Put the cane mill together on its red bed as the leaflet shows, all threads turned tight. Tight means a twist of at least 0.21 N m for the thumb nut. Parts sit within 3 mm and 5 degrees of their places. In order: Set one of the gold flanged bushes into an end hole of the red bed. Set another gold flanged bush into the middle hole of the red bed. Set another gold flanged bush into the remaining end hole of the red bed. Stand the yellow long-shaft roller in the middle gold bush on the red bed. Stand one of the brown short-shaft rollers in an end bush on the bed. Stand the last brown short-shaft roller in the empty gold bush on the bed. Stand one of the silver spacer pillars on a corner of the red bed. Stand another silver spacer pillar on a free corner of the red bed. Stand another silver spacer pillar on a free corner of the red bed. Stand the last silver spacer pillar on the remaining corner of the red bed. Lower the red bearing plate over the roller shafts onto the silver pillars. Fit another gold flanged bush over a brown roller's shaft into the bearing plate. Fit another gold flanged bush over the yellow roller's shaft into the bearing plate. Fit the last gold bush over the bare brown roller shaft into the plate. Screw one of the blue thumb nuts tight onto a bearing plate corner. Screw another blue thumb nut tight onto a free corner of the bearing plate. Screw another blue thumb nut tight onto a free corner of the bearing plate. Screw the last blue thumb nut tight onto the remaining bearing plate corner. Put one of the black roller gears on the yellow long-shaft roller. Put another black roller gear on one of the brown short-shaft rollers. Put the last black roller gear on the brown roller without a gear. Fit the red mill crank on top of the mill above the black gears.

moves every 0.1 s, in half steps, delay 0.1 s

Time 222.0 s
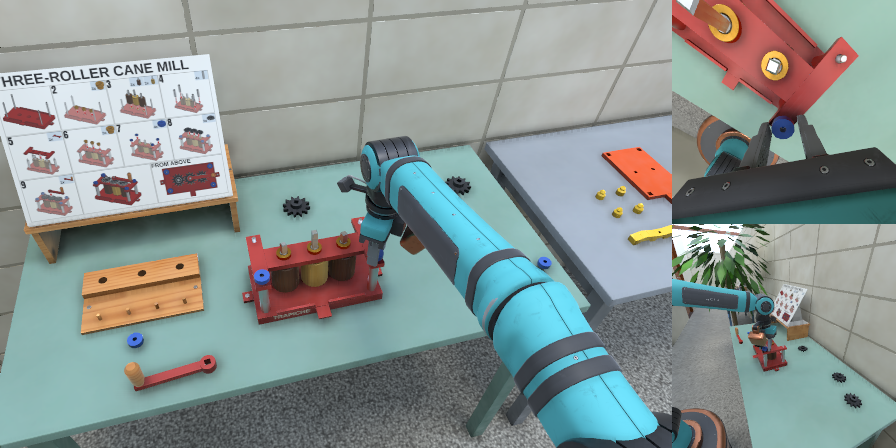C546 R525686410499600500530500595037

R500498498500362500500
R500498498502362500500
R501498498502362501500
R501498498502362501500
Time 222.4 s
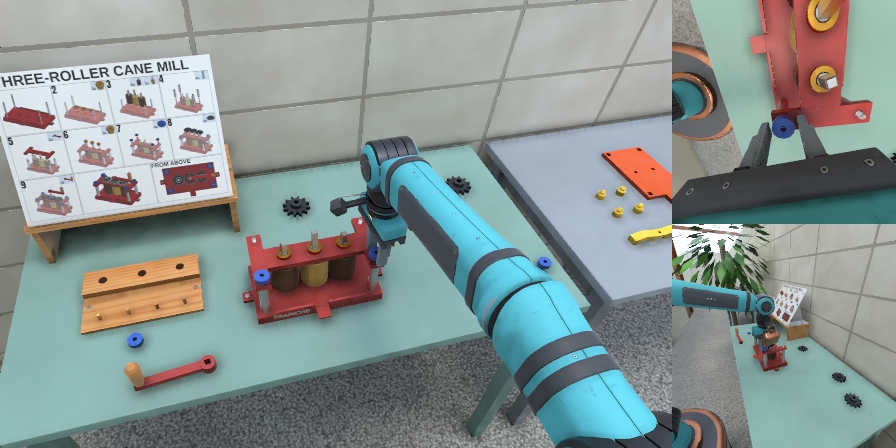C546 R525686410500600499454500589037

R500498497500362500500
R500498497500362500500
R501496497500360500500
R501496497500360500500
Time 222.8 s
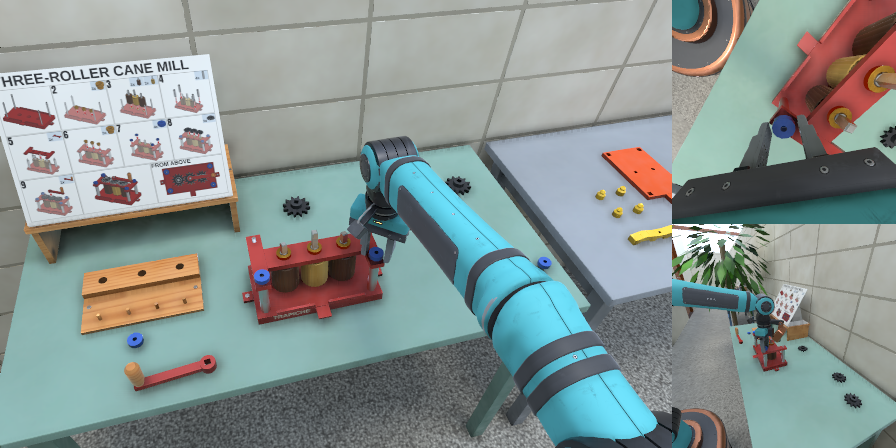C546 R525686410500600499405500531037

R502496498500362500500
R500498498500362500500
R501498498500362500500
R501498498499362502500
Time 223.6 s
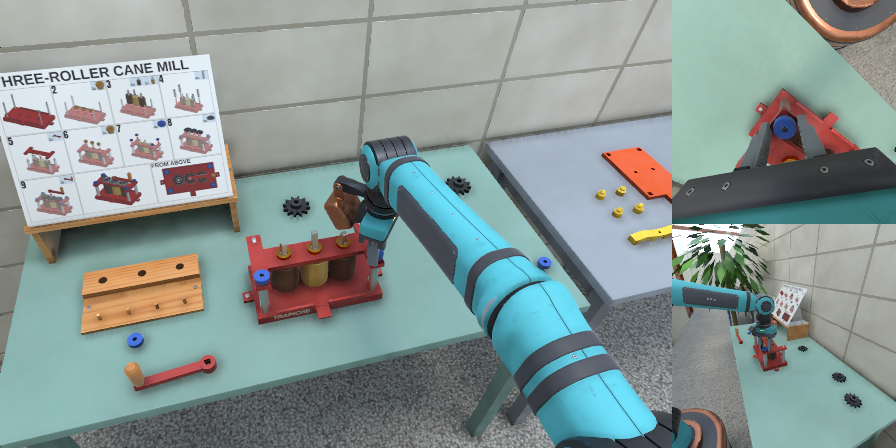C546 R525686410501600500469500405037

R500498498500362500500
R502498498500362500500
R501498498500362500500
R501498498500362500500
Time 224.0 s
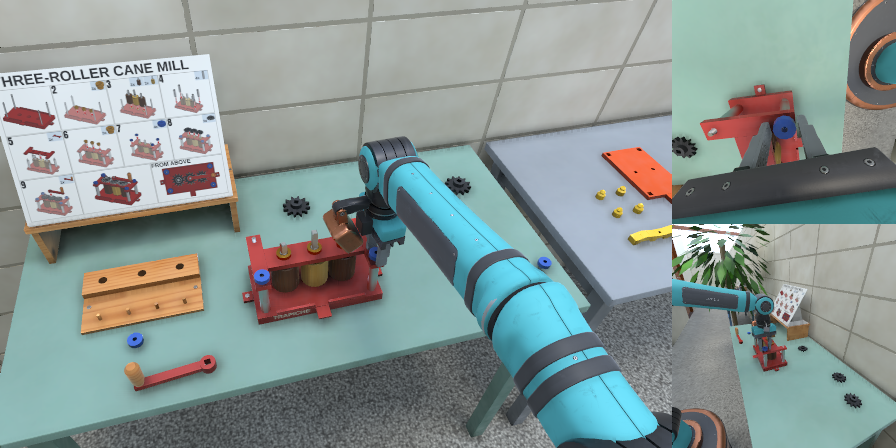C546 R525686410501600500545500411037

R501498498500360500500
R500496497500364500500
R501496497500382500500
R499498498500412500463
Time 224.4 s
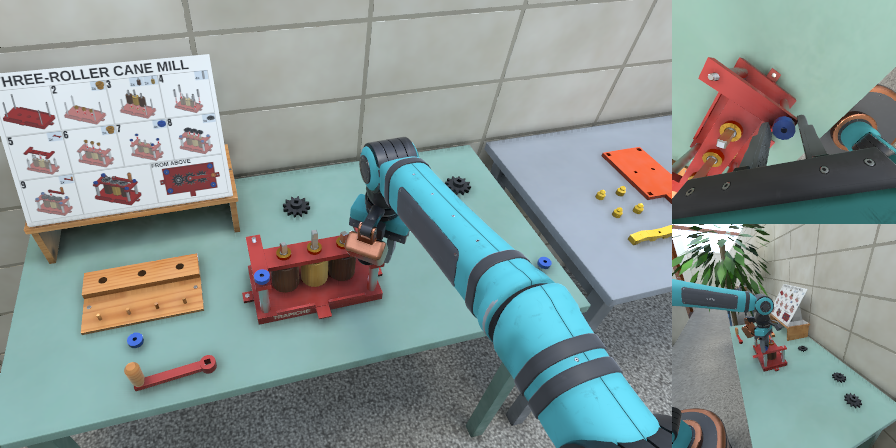C546 R525686410500600501595500468037

R500498498500466500500
R500498498500522500500
R502498498500578500500
R502498498500614500500
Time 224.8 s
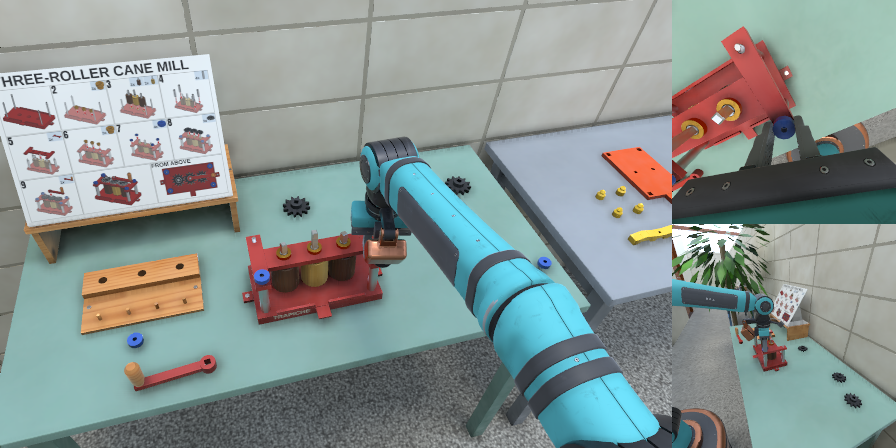C546 R525686410500600501600500499028

R502498498500636500500
R501498497500644500500
R501498497500648500500
R502498499500648500500
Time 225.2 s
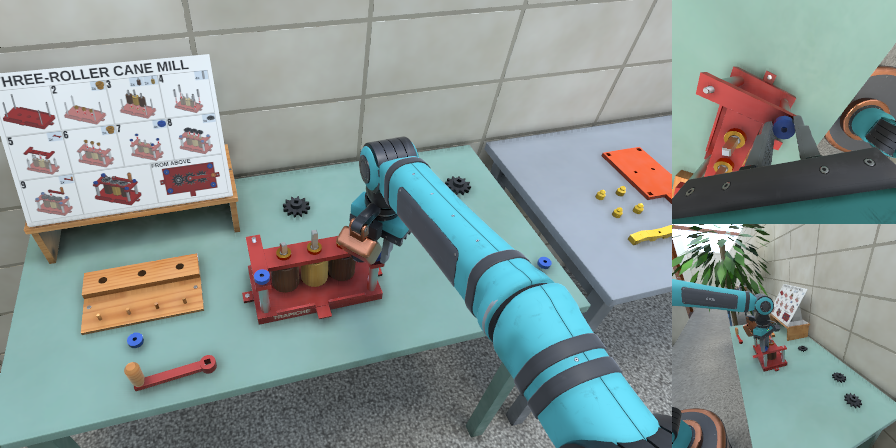C546 R525686410500600501576500435028

R501498498500648500500
R501498498500648500500
R500498498500648500500
R500498500500648500500
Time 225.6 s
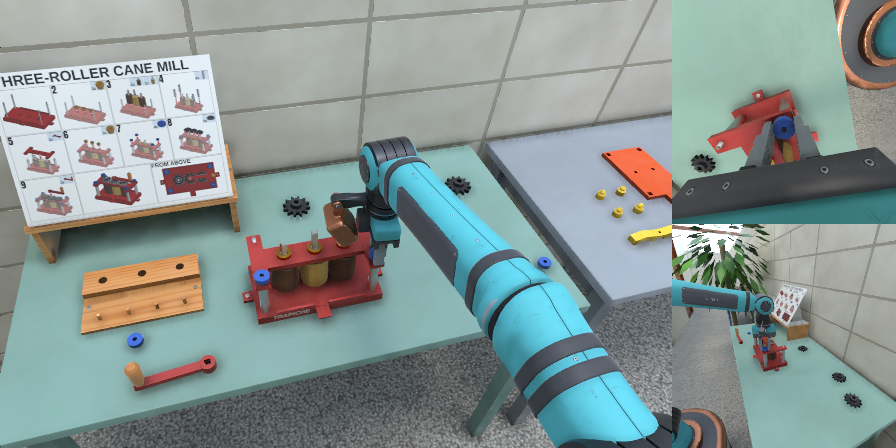C546 R525686409501600500503500400028

R500498500500648500500
R500498500500650500500
R500498500500650500500
R500498500501648501500
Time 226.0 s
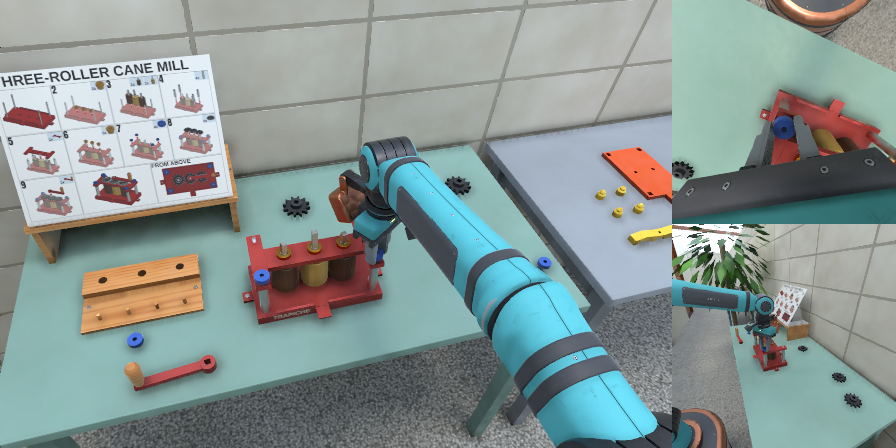C546 R525686409501600499428500431028

R500498500502648501500
R500498500502648501500
R502498500500648500500
R502498500500648500500
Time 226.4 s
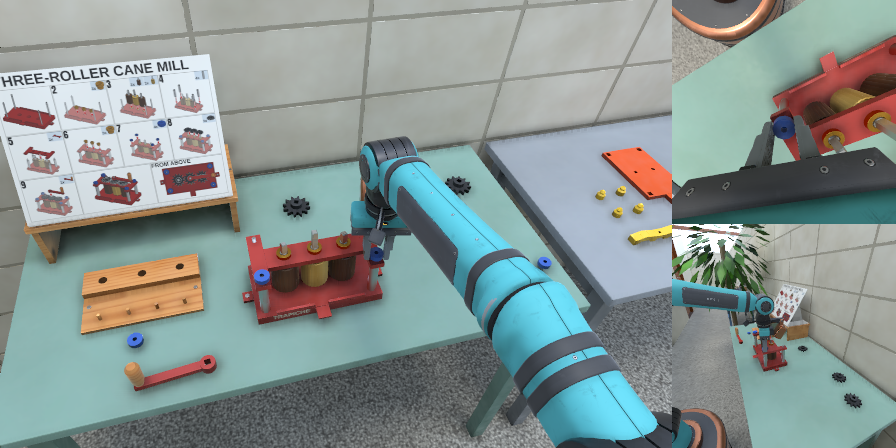C546 R525686409500600499400500508028

R502498499502648499500
R503498501502648499500
R503498500502648499500
R503498500500650500500
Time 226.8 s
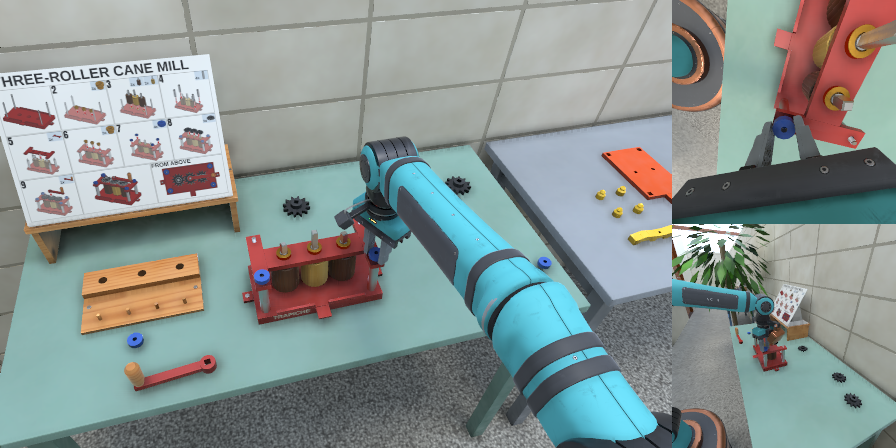C546 R525686409500600499439500579028

R502498501500650500500
R502498500500648498500
R502498500500646498500
R502498500500638500500
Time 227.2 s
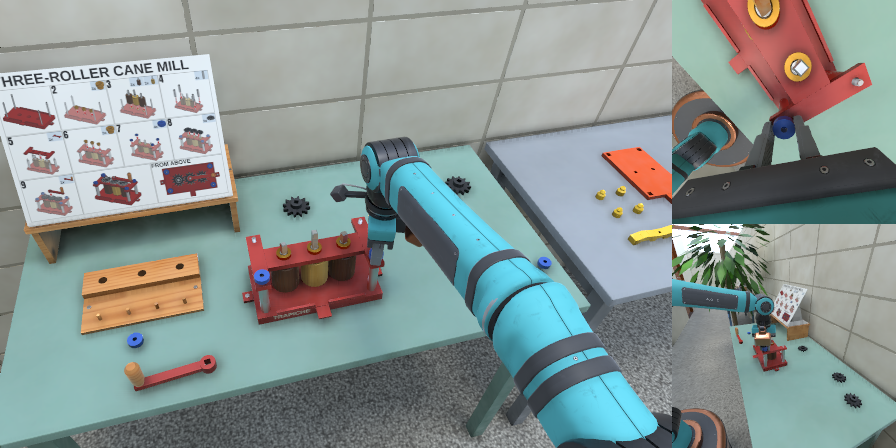C546 R525686409499600500518500598028

R502498499500602500500
R502498499500558500500
hold
hold
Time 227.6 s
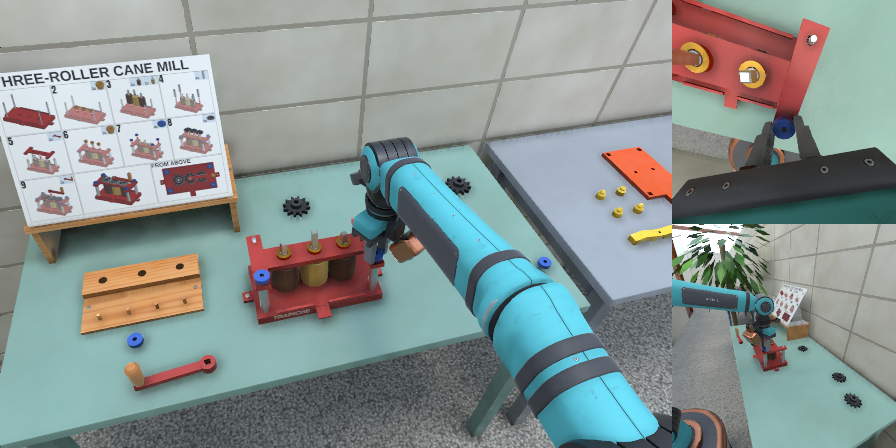C546 R525686410499600500573500569028

hold
hold
R501498499500524500500
R501498499500542500500
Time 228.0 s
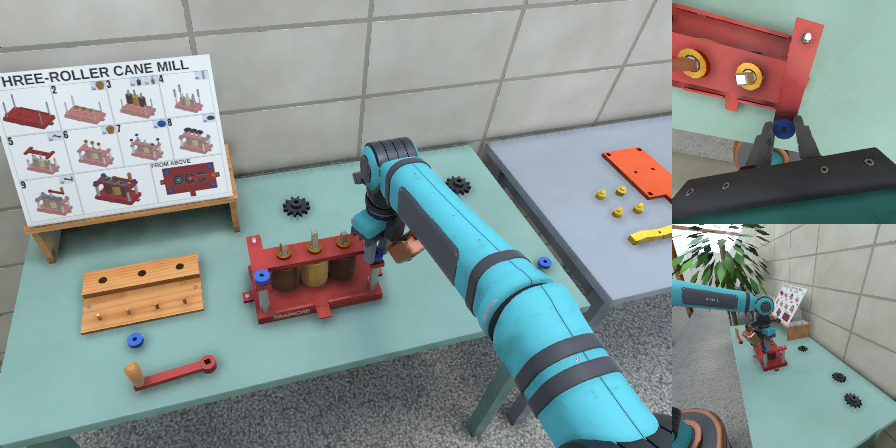C546 R525686410499600500575500566028

R501498498500542500500
hold
hold
hold
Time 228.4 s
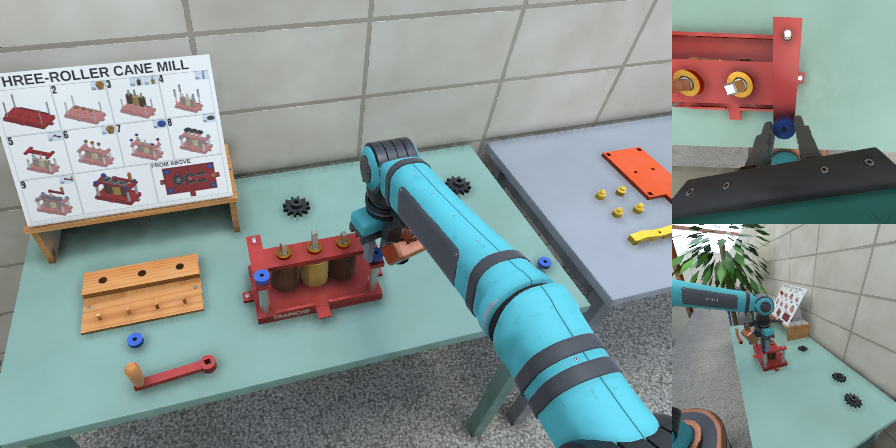C546 R525686410499600500587500550028

hold
R501498498500478500510
R501498498500450500509
R501498498500412500500
R501498498501382498500
